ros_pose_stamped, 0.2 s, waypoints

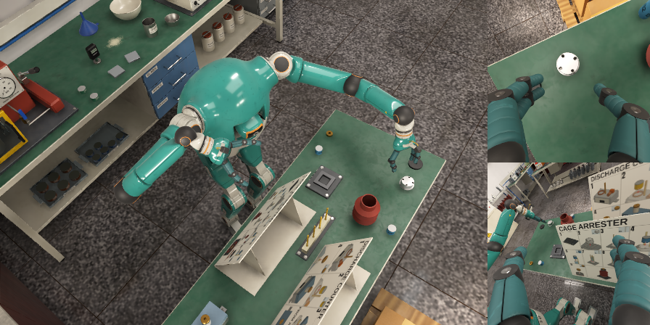R 379 -193 369, 66 56 -51, 41 -83 -38, 126, tips 0 -75 146, 12 74 147, -12 74 147. L 664 355 106, 31 -6 -95, -25 -97 -2, 77, tips 0 48 145, 12 -46 146, -12 -46 146. Base. Camera 1032 -667 1531, -47 32 -82, 65 75 -8
right_pose: {position: {x: 0.3789, y: -0.1933, z: 0.3689}, orientation: {x: -0.862, y: -0.108, z: -0.415, w: 0.271}}
right_gripper: {position: 0.1261}
right_thumb: {thumb_x: 0.0000, thumb_y: -0.0749, thumb_z: 0.1456}
right_index: {index_x: 0.0115, index_y: 0.0736, index_z: 0.1467}
right_middle: {middle_x: -0.0115, middle_y: 0.0736, middle_z: 0.1467}
left_pose: {position: {x: 0.6637, y: 0.3548, z: 0.1055}, orientation: {x: 0.979, y: -0.125, z: 0.160, w: 0.009}}
left_gripper: {position: 0.0765}
left_thumb: {thumb_x: 0.0000, thumb_y: 0.0477, thumb_z: 0.1453}
left_index: {index_x: 0.0115, index_y: -0.0459, index_z: 0.1465}
left_middle: {middle_x: -0.0115, middle_y: -0.0459, middle_z: 0.1465}
base: {forward: 0.0000, left: 0.0000, turn_left: 0.000}

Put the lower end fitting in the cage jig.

right_pose: {position: {x: 0.3785, y: -0.1934, z: 0.3683}, orientation: {x: -0.862, y: -0.108, z: -0.415, w: 0.272}}
left_pose: {position: {x: 0.6778, y: 0.3557, z: 0.0855}, orientation: {x: 0.979, y: -0.124, z: 0.159, w: 0.006}}
left_gripper: {position: 0.0773}
left_thumb: {thumb_x: 0.0000, thumb_y: 0.0481, thumb_z: 0.1452}
left_index: {index_x: 0.0115, index_y: -0.0464, index_z: 0.1464}
left_middle: {middle_x: -0.0115, middle_y: -0.0464, middle_z: 0.1464}
base: {forward: 0.0004, left: 0.0001, turn_left: 0.001}
